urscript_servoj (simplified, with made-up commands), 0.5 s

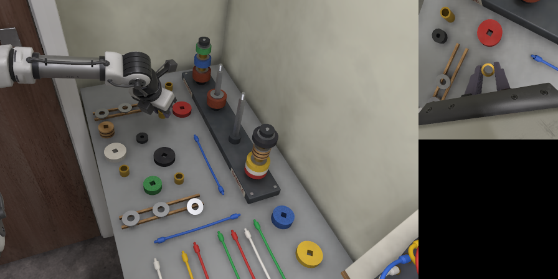R joints -70 90 98 110 -67 -66 125, 784 138 857, 42 6 -90, 16 -99 0, 24. Torso joints 630. Base. Camera 250 -369 1555, 57 36 -74, 61 -79 8
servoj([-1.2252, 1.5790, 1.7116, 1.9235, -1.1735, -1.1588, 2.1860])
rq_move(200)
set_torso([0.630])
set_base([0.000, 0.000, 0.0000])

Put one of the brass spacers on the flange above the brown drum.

servoj([-1.0584, 1.6785, 1.5656, 1.7806, -1.3349, -1.2705, 2.2240])
rq_move(223)
set_torso([0.634])
set_base([0.000, 0.000, -0.0001])
